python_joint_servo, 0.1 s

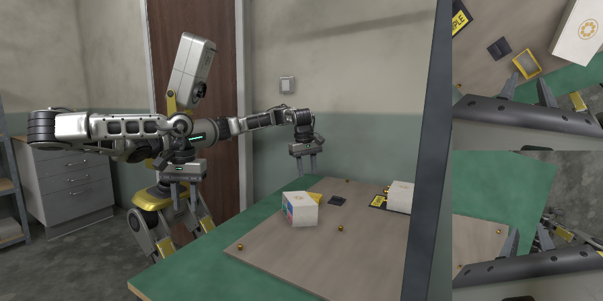R joints 136 65 -124 122 110 -88 115, 349 -270 154, 0 0 -100, -89 -45 0, 36. L joints 105 50 -96 103 93 -94 10, 460 240 132, 9 9 -99, -66 -74 -13, 40. Torso joints 297. Base. Camera 844 -687 434, -63 75 -21, 77 64 -3
right.servo_j([2.378, 1.132, -2.163, 2.138, 1.922, -1.539, 2.009])
right.gripper.move(0.036)
left.servo_j([1.829, 0.871, -1.682, 1.794, 1.623, -1.636, 0.183])
left.gripper.move(0.040)
torso.move(0.297)
base.move(0.000, 0.000, 0.000)

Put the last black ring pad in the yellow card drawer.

left.servo_j([1.778, 0.868, -1.681, 1.577, 1.632, -1.617, 0.285])
